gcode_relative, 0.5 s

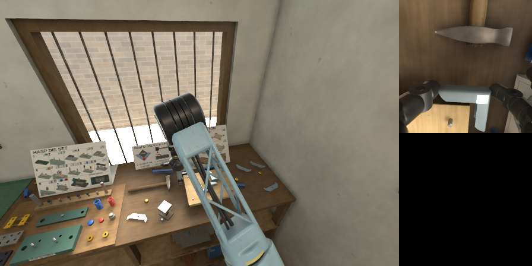R 725 171 72, -1 -1 -100, 100 4 -1, 71, tips 0 -49 176, 30 94 176, 0 45 178, -30 95 177. Base. Head -12 33. Camera 27 185 871, 82 -18 -55, -21 -98 0

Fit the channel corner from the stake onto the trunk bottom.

G91 G1 X-14.0 Y-6.3 Z-1.2 A-0.3 B-0.4 C0.0 S56.6
